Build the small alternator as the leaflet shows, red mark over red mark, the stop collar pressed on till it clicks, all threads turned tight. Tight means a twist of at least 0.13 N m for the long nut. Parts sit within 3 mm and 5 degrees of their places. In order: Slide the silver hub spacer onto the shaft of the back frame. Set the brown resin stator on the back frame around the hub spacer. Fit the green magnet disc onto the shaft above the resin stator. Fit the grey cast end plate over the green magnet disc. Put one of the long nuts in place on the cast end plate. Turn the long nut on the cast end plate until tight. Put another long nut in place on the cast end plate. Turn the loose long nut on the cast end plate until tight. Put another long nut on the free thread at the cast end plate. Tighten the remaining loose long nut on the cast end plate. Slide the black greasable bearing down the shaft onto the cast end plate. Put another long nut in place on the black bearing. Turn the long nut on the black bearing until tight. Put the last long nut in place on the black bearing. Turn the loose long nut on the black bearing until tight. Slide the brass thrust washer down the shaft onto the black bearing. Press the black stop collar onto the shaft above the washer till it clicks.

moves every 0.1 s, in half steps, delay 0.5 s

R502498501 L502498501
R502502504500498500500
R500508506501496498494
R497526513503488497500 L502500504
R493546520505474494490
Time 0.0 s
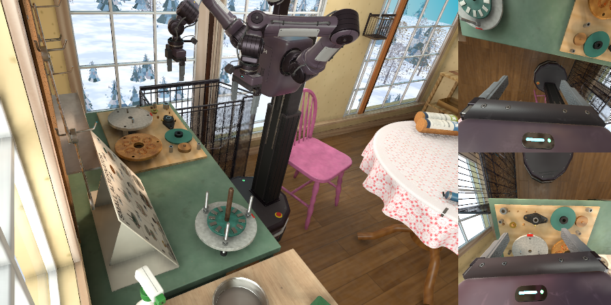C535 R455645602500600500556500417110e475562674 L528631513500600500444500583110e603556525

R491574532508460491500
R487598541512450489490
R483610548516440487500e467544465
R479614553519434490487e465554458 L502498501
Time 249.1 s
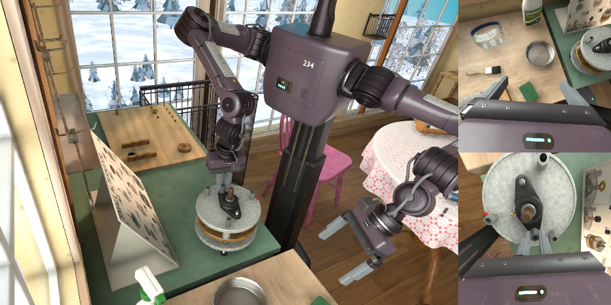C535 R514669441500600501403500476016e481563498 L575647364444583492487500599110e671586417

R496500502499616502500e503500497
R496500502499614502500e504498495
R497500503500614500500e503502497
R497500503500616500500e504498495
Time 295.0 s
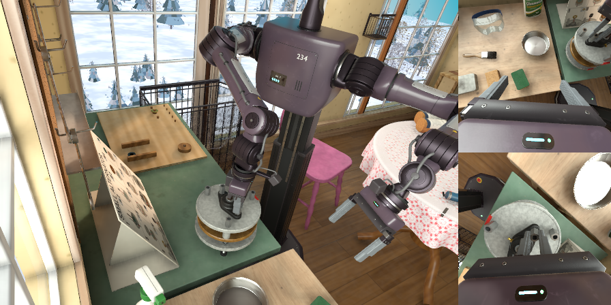C535 R526669419500600500457500410016e501571486 L587647379445583486476500597110e676586443

R497498503499614502500e508502496
R497498503499616502500e508502496
R497498503500616500500e508498496
R497498503500614500500e508502496
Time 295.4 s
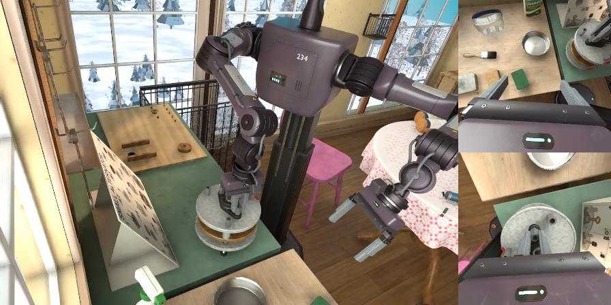C535 R526669419500600500403500474016e499578486 L587647379445583486476500597110e676586443

R497498503499614502500e508504496
R497498503500614500500e508502496
R497498503500614500500e508498496
R496498505502614501500e509504495
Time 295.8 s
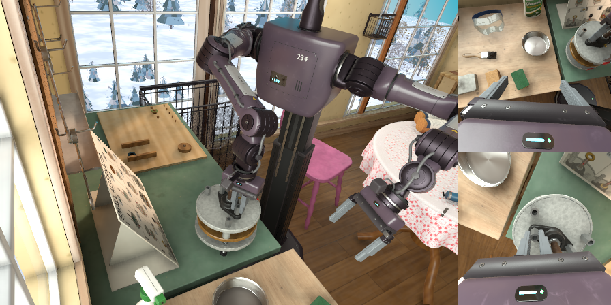C535 R526669419500600500418500558016e499578486 L587647379445583486476500597110e676586443

R496498505502616501500e509506495
R496498505500616500500e510500498
R498498506500614500500e510496498
R498498506502614501500e512504495
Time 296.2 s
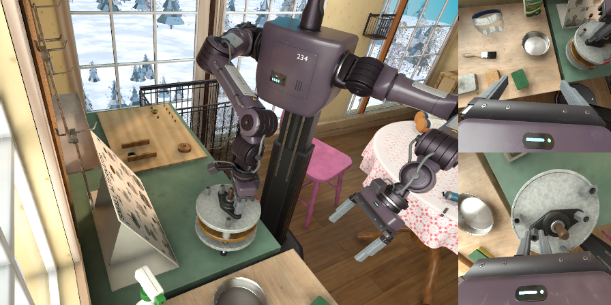C535 R526669419500600500491500600016e499578486 L587647379445583486476500597110e676586443

R498498506502614501500e509506495
R498498506500614500500e508502496
R498498506500606500510
R498498506500566500500e510506498
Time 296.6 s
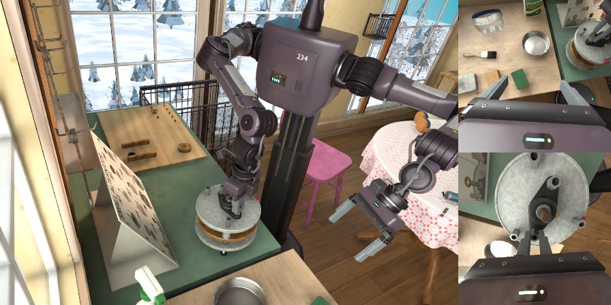C535 R526669419500600500571500570016e499578486 L587647379445583486476500597110e676586443

R498498506500524500500
hold
hold
hold
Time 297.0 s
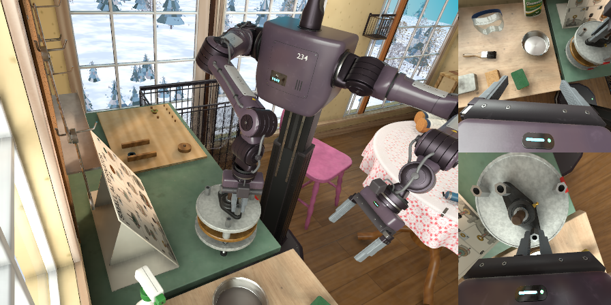C535 R526669419500600500600500492016e499578486 L587647379445583486476500597110e676585443

hold
hold
hold
R502498504500450500500
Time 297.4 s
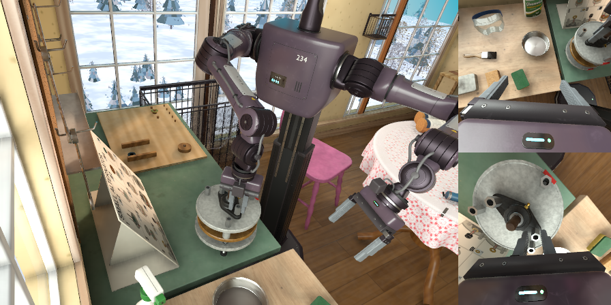C535 R525669419500600500596500472026e499578486 L587647379445583486476500597110e676587443

R502498504500402500500
R499498504500388500500
R499498504500386500500e519472495
R500498503500384500500
R500498503500386500500
R500498506500386500500e510496498
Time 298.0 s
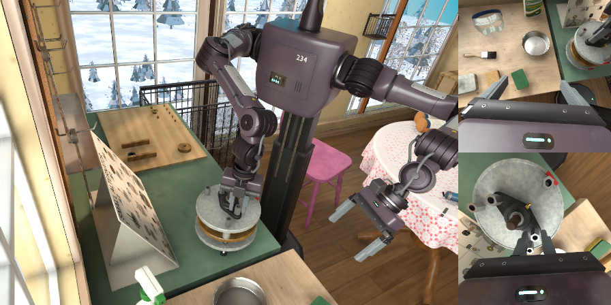C535 R526670419500600500599500487026e499578486 L587647379445583486476500597110e676587443

R499496504497386500500e505506497
R499500504500386500500e504506498
R499498504500386500500e508504496
R500498503500386500500e507502498
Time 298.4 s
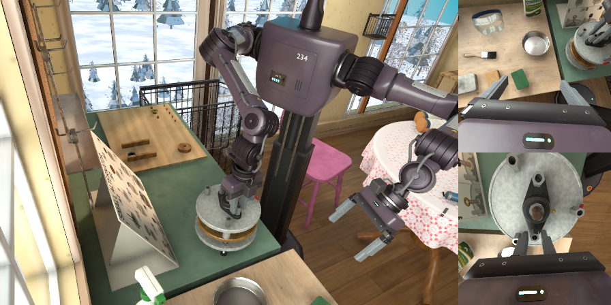C535 R526669419500600501574500567026e502571485 L587647379445583486476500597110e676585443

R500498503500386500500e507502498
R499498504500384500500e504504498
R499498504500384500500e504504498
R499500504500386500500e504504498
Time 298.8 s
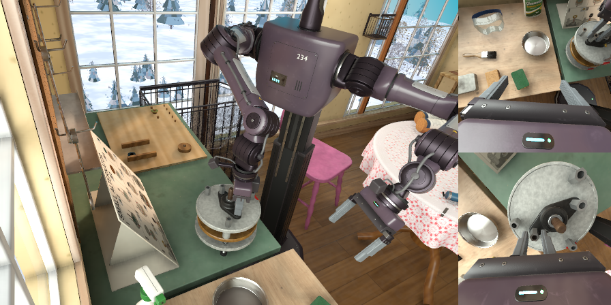C535 R526669419500600500496500600026e502570485 L587647379445583486476500597110e676586443

R499498504500386500500e504504498
R499498504500386500500e505506497
R502500504500384500500e505508497
R500500503500386500500e504506498
